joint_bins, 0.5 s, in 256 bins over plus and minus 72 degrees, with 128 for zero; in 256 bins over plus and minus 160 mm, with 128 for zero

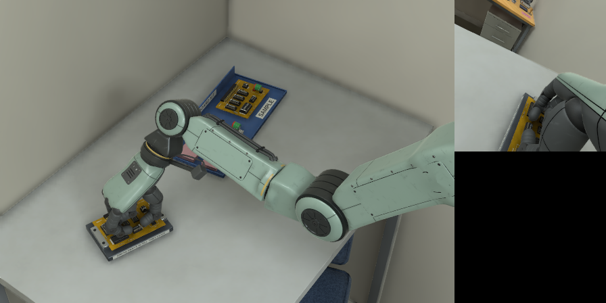R joints -1 32 66 34 -85 -67, 696 132 28, -1 -1 -100, 35 94 -1, 8, tips 23 36 128, 24 73 131, 8 53 81, -13 50 72. Torso joints 784. Base. Camera -57 782 1193, 45 -56 -69, -78 -63 1

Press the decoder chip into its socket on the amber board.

128 128 129 128 127 129 17 128 129 128 128 126 128 128 128 132 128 127 132 128 128 128 128
